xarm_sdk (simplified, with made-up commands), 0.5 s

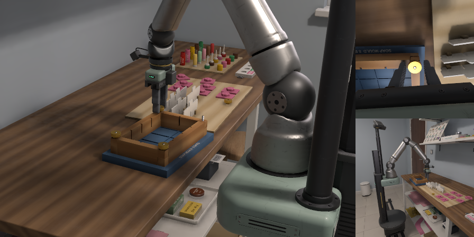R 463 -243 81, 0 0 -100, -2 -100 0, 36. Base. Camera -169 1185 639, 35 -87 -36, -92 -38 4
arm.set_servo_cartesian([462.5, -242.7, 80.8, 179.8, 0.0, -1.2])
arm.set_gripper_position(280)
base.move(0.0, 0.0, 0.0)

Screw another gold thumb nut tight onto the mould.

arm.set_servo_cartesian([462.7, -243.0, 80.9, 180.1, 0.3, 38.9])
arm.set_gripper_position(156)
base.move(0.0, -0.1, 0.0)
